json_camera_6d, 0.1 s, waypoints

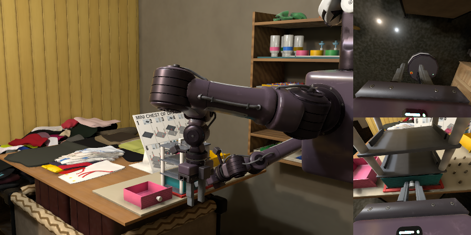R 93 264 1475, -60 41 68, 71 -11 69, 16. L 60 253 1136, 0 99 16, 72 -11 68, 36. Base. Camera 554, 0 -99 -17
{"right": {"position": [0.093, 0.264, 1.475], "rotation": [-0.364, -0.903, 0.227, 0.713, -0.113, 0.692], "gripper": 0.016}, "left": {"position": [0.060, 0.253, 1.136], "rotation": [-0.694, -0.119, 0.711, 0.720, -0.112, 0.684], "gripper": 0.036}, "base": [0.000, 0.000, 0.000]}

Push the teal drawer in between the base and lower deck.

{"right": {"position": [0.093, 0.264, 1.476], "rotation": [-0.362, -0.905, 0.224, 0.711, -0.112, 0.694], "gripper": 0.036}, "left": {"position": [0.059, 0.254, 1.136], "rotation": [-0.702, -0.120, 0.702, 0.712, -0.115, 0.693], "gripper": 0.036}, "base": [0.000, 0.000, 0.000]}
